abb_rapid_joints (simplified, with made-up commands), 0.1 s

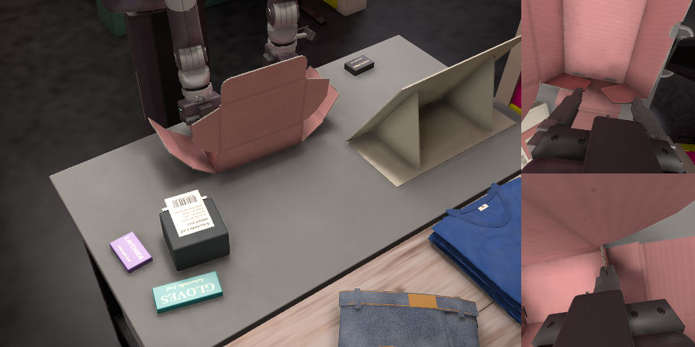R joints -14 46 38 90 25 -12 -12, 457 -112 60, 31 -1 -95, 1 -100 2, 2. L joints -11 39 34 100 -1 7 -77, 384 127 93, 0 0 -100, -100 -2 0, 90. Torso joints 801. Base. Camera 1474 -463 1029, -64 31 -71, 45 90 -1
T_ROB_R: MoveAbsJ [-13.9,45.7,38.4,89.8,25.0,-12.1,-12.3], v10, fine, tool0;
T_ROB_R: g_MoveTo 1.7;
T_ROB_L: MoveAbsJ [-10.7,38.9,34.5,99.5,-0.6,7.0,-77.4], v10, fine, tool0;
T_ROB_L: g_MoveTo 90.2;
Set_torso [801.2];
Set_base [0.0,0.0,0.0];

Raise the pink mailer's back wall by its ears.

T_ROB_R: MoveAbsJ [-14.0,48.7,35.0,90.7,29.6,-10.6,-17.8], v150, fine, tool0;
T_ROB_R: g_MoveTo 0.4;
T_ROB_L: MoveAbsJ [-10.2,41.0,33.2,96.3,-3.6,7.4,-74.9], v150, fine, tool0;
T_ROB_L: g_MoveTo 87.9;
Set_torso [800.3];
Set_base [0.1,-0.2,0.0];
